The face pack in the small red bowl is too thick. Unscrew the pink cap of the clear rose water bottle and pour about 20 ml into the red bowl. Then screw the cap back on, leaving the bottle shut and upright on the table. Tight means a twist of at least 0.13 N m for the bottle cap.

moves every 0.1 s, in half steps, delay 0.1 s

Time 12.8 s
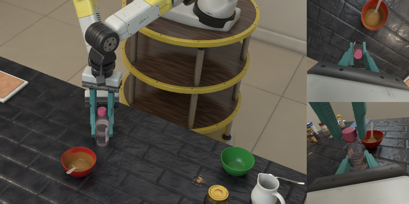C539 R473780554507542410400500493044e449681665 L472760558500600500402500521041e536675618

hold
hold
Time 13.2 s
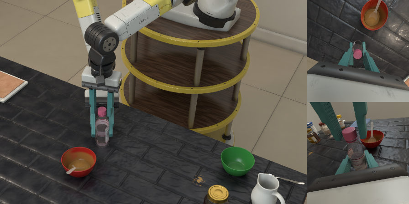C539 R473780554507543410400500493044e449681665 L472760558500600500402500521040e536675618

hold
hold
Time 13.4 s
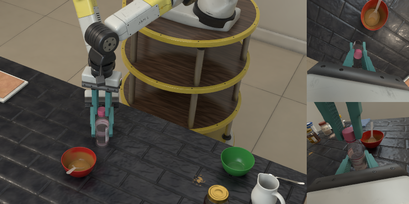C539 R473780554507543410400500493044e449681665 L472760558500600500402500521026e536675618

L501498502500498500500
L501498502500486500500
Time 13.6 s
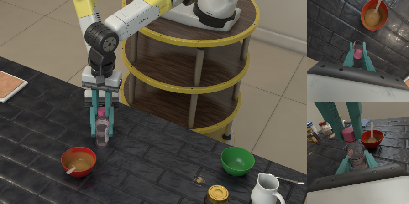C539 R473780554507543410400500493044e449681665 L472760558500600500402500521026e536675618

L501498502500468500500
L501498502500444500500
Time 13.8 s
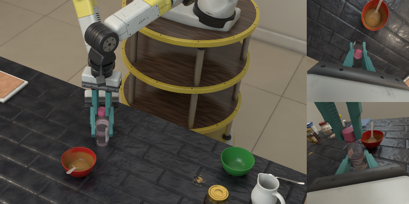C539 R473780554507543410400501492044e448681665 L472760558500600500401500517026e535675618

L501498502499422502500
L501498502499406502500
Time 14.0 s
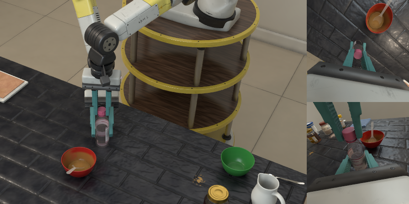C539 R473780554508543410400501492044e448681665 L472760558500600500400500497026e535675618

L501498502500398500500
L499498502500394500500
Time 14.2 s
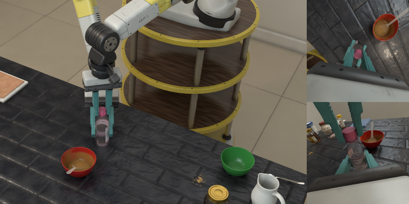C539 R473780554507543410400500492044e449681665 L472760558500600500407500463026e534674619

L501498502500392500500
L501498502500392500500
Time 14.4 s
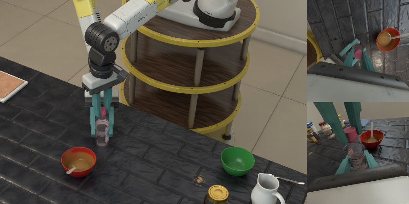C539 R473780554507543410400500493044e449681665 L472760558500600500429500429026e533673620

L501498504500392500500
L501498502500392500500
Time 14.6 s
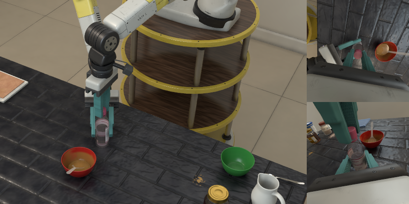C539 R473780554507543410400500493044e449681665 L472760558500600500463500407026e531672621

L501498502500392500500
L501498502500392500500
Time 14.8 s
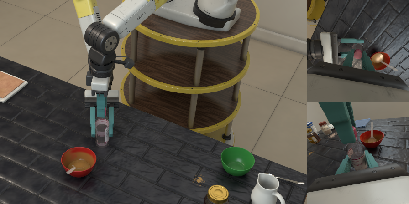C539 R473780554507543410400500493044e449681665 L472760558500600500503500400026e530672622

L501498502500392500500
L501498502500392500500
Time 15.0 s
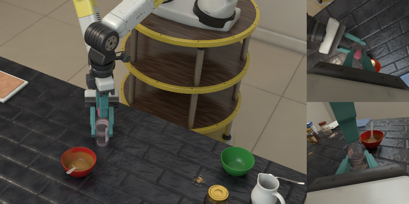C539 R473780554507543410400500493044e449681665 L472760558500600500543500410026e529671624

L501496502500392500500
L501496502500392500500
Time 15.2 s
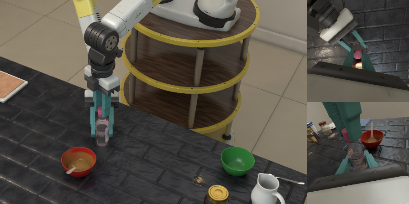C539 R473780554507543410400500493044e449681665 L472760558501600500576500435026e527671625

L501496502499392502500
L501496502498392501500
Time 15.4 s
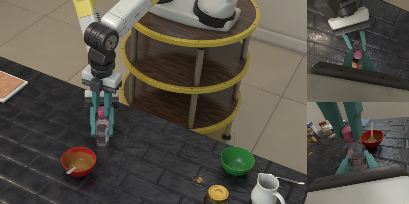C539 R473780554507543410400500493044e449681665 L472760558501600500595500470026e526671626

L501496502500392500500
L499498502500392500500
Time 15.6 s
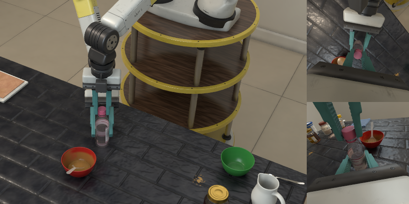C539 R473780554507543410400500493044e449681665 L472760558500600500599500511026e524670627

L501496502500392500500
L501496502498392501500
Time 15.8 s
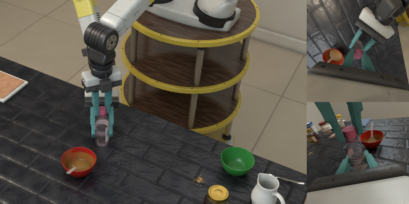C539 R473780554507543410400500493044e449681665 L472760558501600501587499550026e523671628

L501496502498392501500
L501496502500392500500
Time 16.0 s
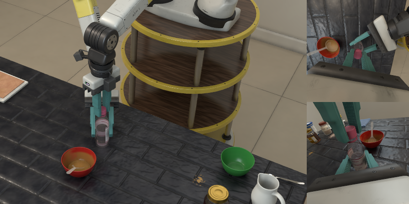C539 R473780554507543410400500493044e449681665 L472760558500600500560500580026e521671629

L501496502500396500500
L501494502499418502500
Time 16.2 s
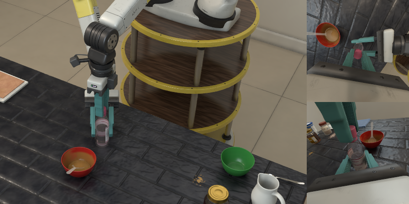C539 R473780554507542410400500493044e448681665 L472760558501600501523499597026e520671630

L501492502499446502500
L504480501500472500500
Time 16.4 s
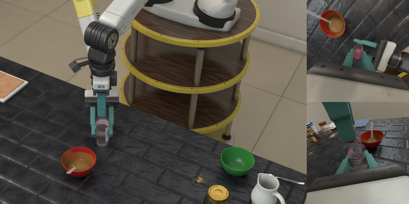C539 R473780554507542410400501493044e449681665 L472759559500600500490500599026e519671631

L503470503
L503468503
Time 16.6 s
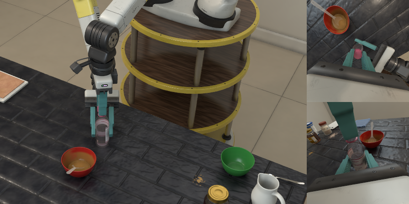C539 R473780554507543410400500493044e449681665 L472757558500600500478500598026e519670632

L501472502
L501482502
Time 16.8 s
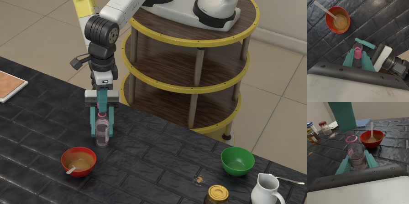C539 R473780554507543410400500493044e449681665 L472754559500600500478500597026e519669632

L503494503
hold
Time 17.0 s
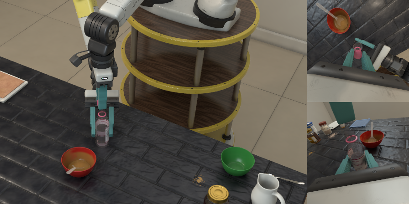C539 R473780554507543410400500493044e449681665 L472752559500600500478500597026e519669632

hold
R500492500 L506484500500498500500
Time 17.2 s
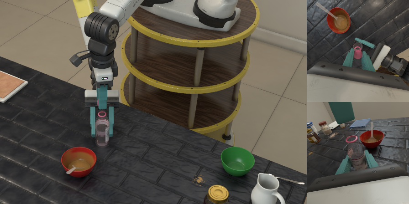C539 R473780554507543410400500493044e449681665 L472752559500600500478499598026e519669632

R502486501 L515468498500496500500
R505476497503502490500 L542458491500494500500
